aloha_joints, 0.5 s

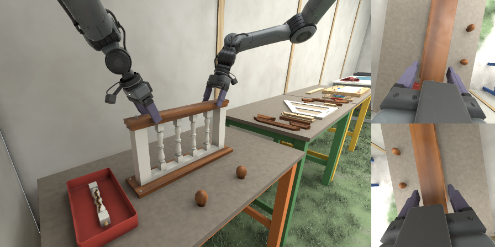R joints 40 31 -64 85 -64 -19 32, 442 -75 264, 0 42 -91, 100 0 0, 73. L joints 47 51 -75 87 -56 -2 25, 443 236 264, 0 -42 -91, -100 0 0, 74. Torso joints 697. Base. Camera -111 524 451, 74 -59 -33, -63 -78 -2
[0.825, 0.894, -1.316, 1.514, -0.984, -0.030, 0.431, 0.79, 0.705, 0.548, -1.116, 1.483, -1.113, -0.339, 0.555, 0.78, 0.697, 0.000, 0.000, 0.000]

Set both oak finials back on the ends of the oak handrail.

[0.824, 0.896, -1.316, 1.515, -0.984, -0.030, 0.431, 0.78, 0.704, 0.552, -1.116, 1.485, -1.113, -0.339, 0.554, 0.78, 0.697, 0.000, 0.000, 0.000]
